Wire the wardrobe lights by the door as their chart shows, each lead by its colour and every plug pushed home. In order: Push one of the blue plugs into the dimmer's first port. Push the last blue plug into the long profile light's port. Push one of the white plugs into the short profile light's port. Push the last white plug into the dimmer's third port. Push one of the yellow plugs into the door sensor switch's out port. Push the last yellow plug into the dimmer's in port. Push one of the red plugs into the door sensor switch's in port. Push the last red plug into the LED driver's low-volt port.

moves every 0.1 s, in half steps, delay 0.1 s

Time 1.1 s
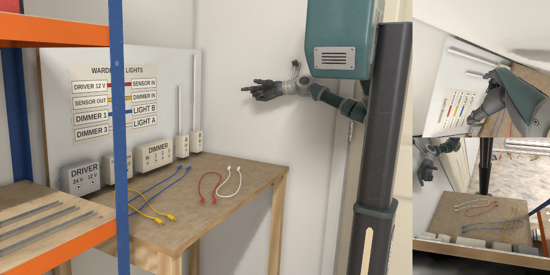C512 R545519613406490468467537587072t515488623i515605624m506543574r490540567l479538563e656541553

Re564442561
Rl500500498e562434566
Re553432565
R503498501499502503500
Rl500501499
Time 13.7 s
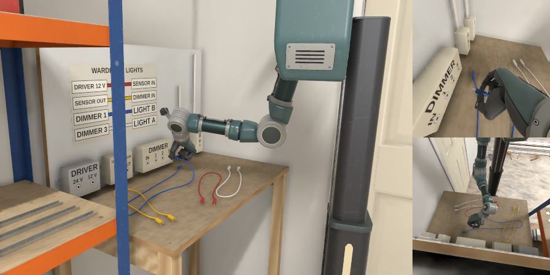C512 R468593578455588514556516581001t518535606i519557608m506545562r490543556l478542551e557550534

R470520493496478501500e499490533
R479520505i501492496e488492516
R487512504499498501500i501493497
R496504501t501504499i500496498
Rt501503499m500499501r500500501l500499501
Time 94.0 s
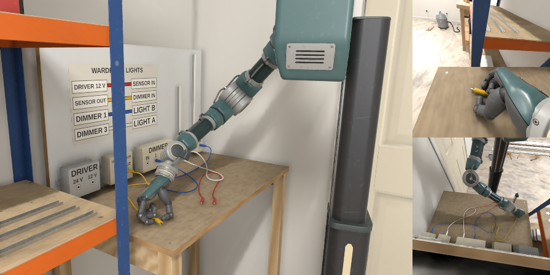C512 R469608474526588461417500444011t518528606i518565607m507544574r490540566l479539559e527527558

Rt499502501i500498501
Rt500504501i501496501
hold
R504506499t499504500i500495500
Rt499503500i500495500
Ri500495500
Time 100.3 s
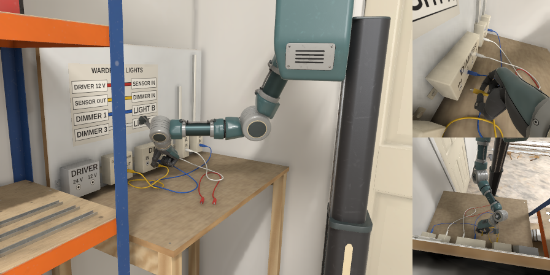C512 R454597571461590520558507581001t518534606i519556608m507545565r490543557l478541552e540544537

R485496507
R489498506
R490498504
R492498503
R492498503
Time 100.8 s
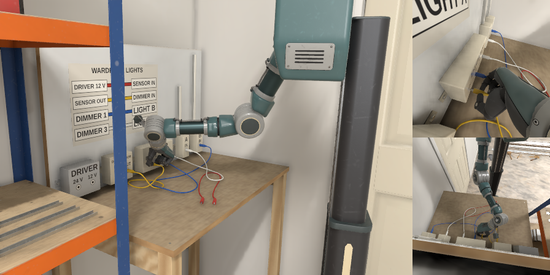C512 R450597574461590520558507581001t518534606i519556608m507545565r490543557l478541552e536543537

R493498502r500500501l501500501
Ri501495497m500500499r499500500l501500500
Rt501506498i501494497r500500499
Ri501493496m500500498
Rt501507497l500501499
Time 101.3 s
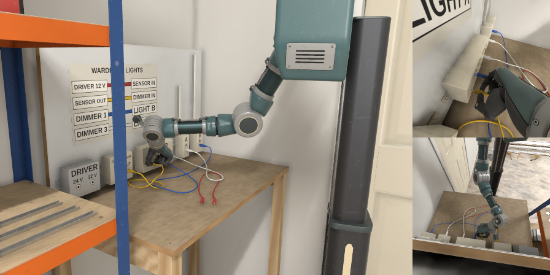C512 R449597574461590520558507581001t517534606i519556608m507545564r490543557l479541552e535542537

Rt503515492i503486491m499500500l500500501
R497498500501502501500t504523485i505479484m500500501r500500501l500500501
R494498500t505528480i506475479r499500500
R492498503500504500500m500500499r500500499l500500499
R486498506500506500500
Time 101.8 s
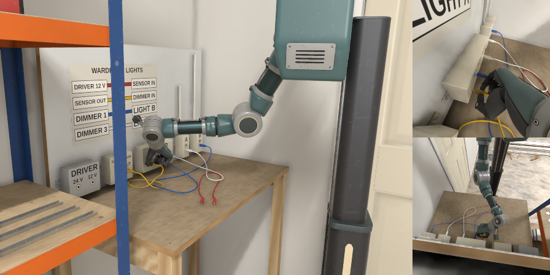C512 R449597574461590520559507581000t517536606i519556608m507545564r490542557l478541552e534542537

R483496509500508500500t505527481r500501499
R479494510501508501500
R475494515501508501500
R475494515
hold
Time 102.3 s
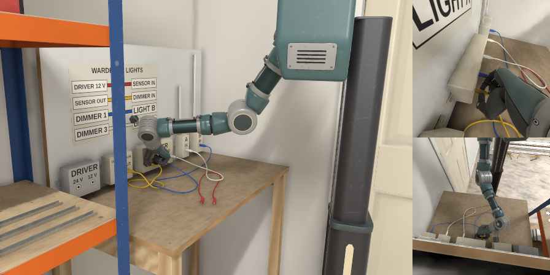C512 R447597575464590523564506576000t514537605i518557608m506545563r490543556l478541551e529539536

hold
hold
R493496504501496501500
R501496499501492501500
R506496497500492500500
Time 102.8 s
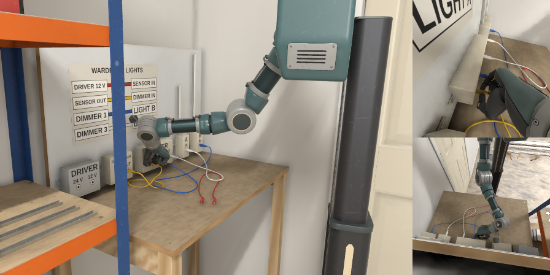C512 R447597575462590522562507578000t514537606i519556608m506545563r490543556l478541551e531540536

hold
R503496497500498500500
hold
Rt506526480
hold
Rt505521486i505479485
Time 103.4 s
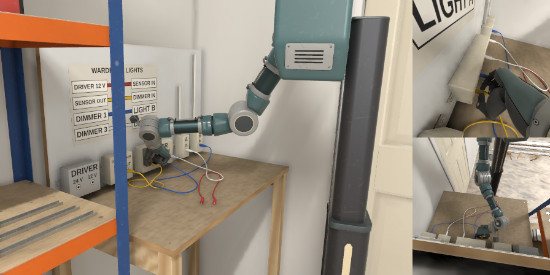C512 R447597575462590521560507579000t515537606i519556608m506545563r490543556l478541551e532541536

R499496499t501508496i501492496
R497498500t500499500i500501500
hold
R497500500t501498500i500502500
R499500499t501497500i500502500
R503496497t501494500i500506499m500500502r500499501l500499501
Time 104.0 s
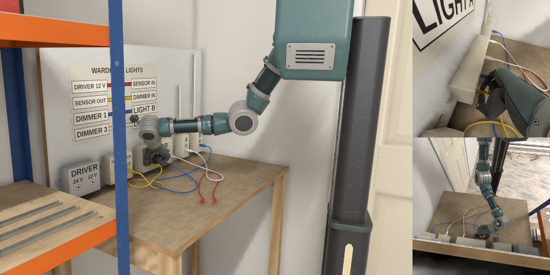C512 R447597575462590521560507579002t515535606i518559609m506545563r490543556l478541551e531540536

R510486493t501492501i499508499m500499506r500500503l501499504
R517474488t501496500r500499504l500499503
R528464483t501499500i499503500m500500506r500497505l501499506e527512509
R536460477t501501500m500500506r500498505
R538466475i500499500r500499504l501499504
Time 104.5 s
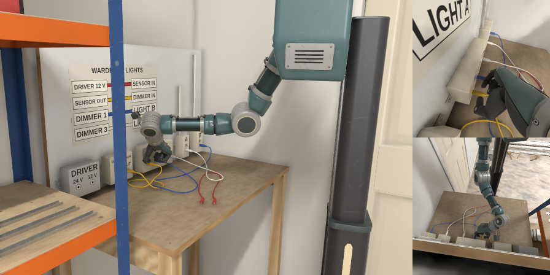C512 R452590572462590521560507579012t516528606i517566608m506544571r490540562l478539557e537543538

R534474477t501500500r500501503
R521486487m500500502r500500502l500500501
R508496494m500500501r500500502l500500501
hold
hold
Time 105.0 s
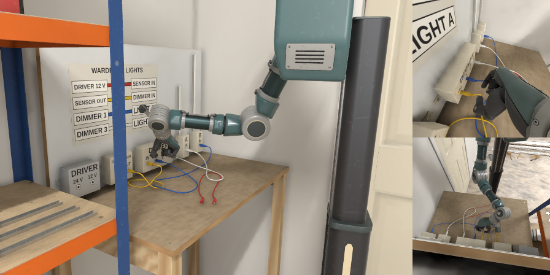C512 R456587570462590521560507579011t517528606i517566608m506544574r490541566l478539560e542545537

R521496495500486500500t500499500i500501500
R544496492503472500500
R571496490503458500500
R582494487503448500500e628500557
R592492486503440500500e645482571
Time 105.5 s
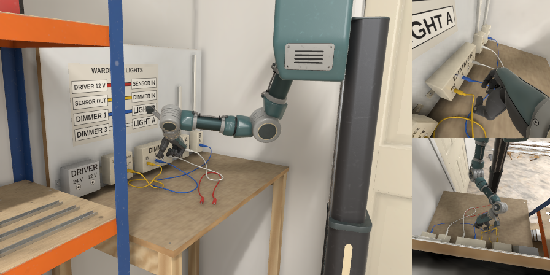C512 R466586568458590513541506591013t517528606i517567608m506544574r490541566l478539560e562547545

R597494486503436503500e653460578
R600494483503434503500e653438584
R599492484501434501500e640412588
R594492483501436501500e622390587
R589492486503440503500e600376583
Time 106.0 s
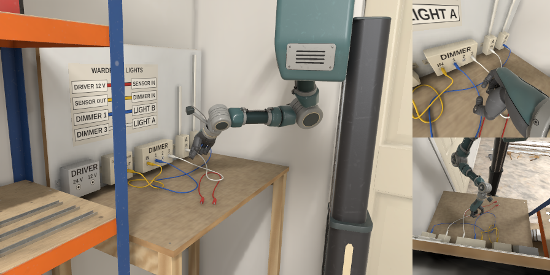C512 R491585564456589490485504599013t517528606i517567608m506544574r490541566l478539560e599529566

R578494486501448501500
R565494488501456501500
R549496489501464501500
R539498491500472500500
R521498495499484501500
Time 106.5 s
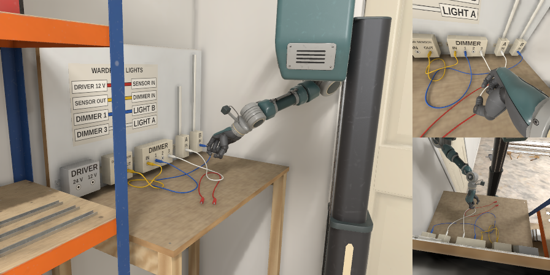C512 R509583561463589475446502584013t517528606i517567608m506544574r490541566l478539560e611505579

hold
R500500497500500500500
hold
hold
B500501500
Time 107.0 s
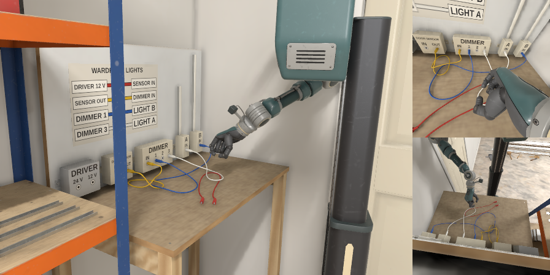C512 R511583560463589472443502582013t517528606i517567608m506544574r490541566l478539560e612503580

B501508500
B502522501
B503539501
B504552502
B505559502
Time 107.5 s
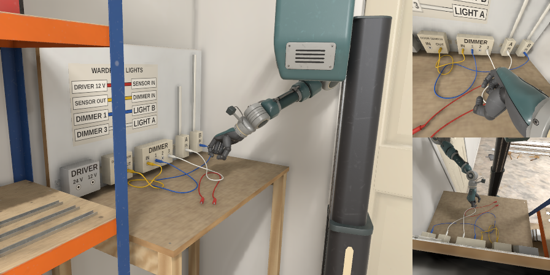C512 R507583551463589472442502582013t517528606i517567608m506544574r490541566l478539560e607504567

B505559502
B505553501
B504542501
B503527501
hold
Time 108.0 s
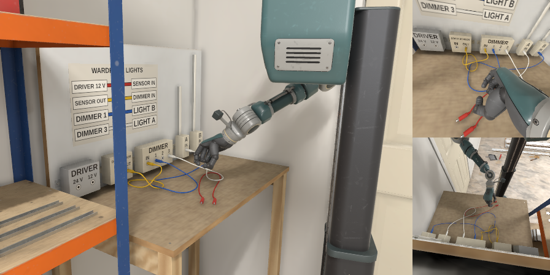C512 R496583524464589472442502581013t517528606i517567608m506544574r490541566l478539560e597503544

hold
hold
R517506500500488500500 B500502500
R534512491501476501500
R551520488501466501500
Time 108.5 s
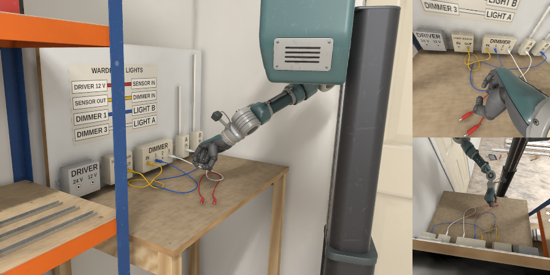C512 R499585524466589469436502576013t517528606i517567608m506544574r490541566l478539560e598500545

R561526493500460503500
R562534500500458503500
R557538500500462503500
R537540497500476500500
R518536496500488500500
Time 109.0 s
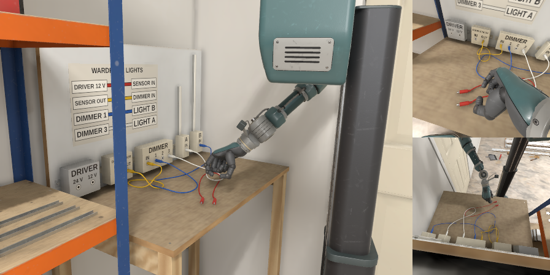C512 R514593522476588460415500552013t517528606i517567608m506544574r490541566l478539560e605495541

R504522496
hold
hold
R499500499
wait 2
R497500500
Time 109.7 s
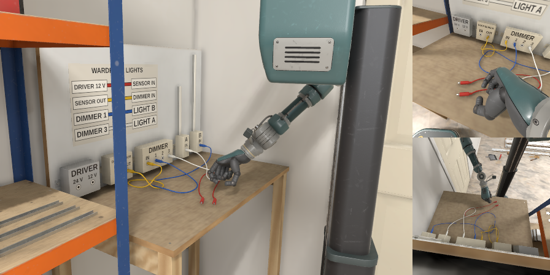C512 R515596522476588459414500551013t517528606i517567608m506544574r490541566l478539560e606498539

hold
hold
hold
R494508489
R489514477
R484522468
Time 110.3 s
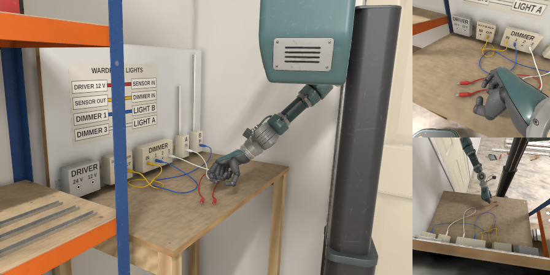C512 R514597521476588459414500551013t517528606i517567608m506544574r490541566l478539560e605500539

R483526463
R483530466
R486530472
R490530482e486528492
R496528490e490522493
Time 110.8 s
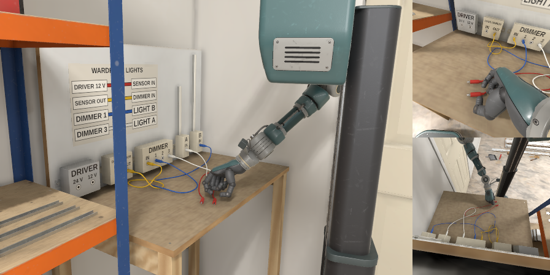C512 R510605513476588459414500551013t517528606i517567608m506544574r490541566l478539560e601509536

R499522496e496518490
R499516496e500514489
R499508499e500508494
R500508497e500506497
Rr500499500e500504497
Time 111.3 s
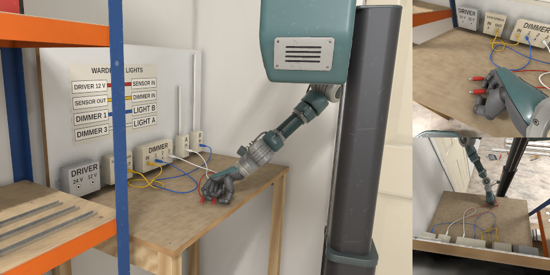C512 R509608513476588460414500551012t518528605i518567607m506544574r490541566l478539560e601511535

hold
Rt499499502
Rt499502501i500498501
Rt499504501i500496501
hold
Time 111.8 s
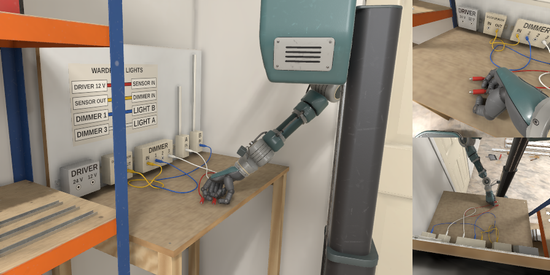C512 R509608513476588460414500551012t518528606i518566607m506544574r490540566l478539560e600511535

Ri500495500
Rt499503500i500495500
hold
Rt499497501i500496501
Ri500498501
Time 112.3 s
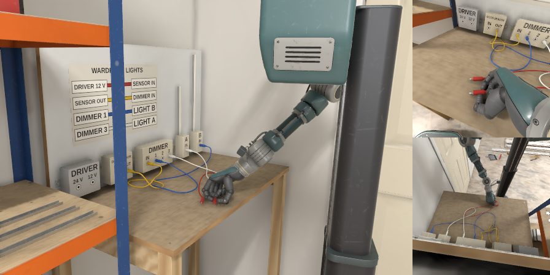C512 R509608513476588460414500551005t518531606i518560607m506544574r490540566l478539560e600511535

Rt499501500i500499500m500500499
Rt499504499i500498499m500500497r500500497l501500497
hold
Ri500497499m500500497
Rt499503500m500500497r500500497l501500497
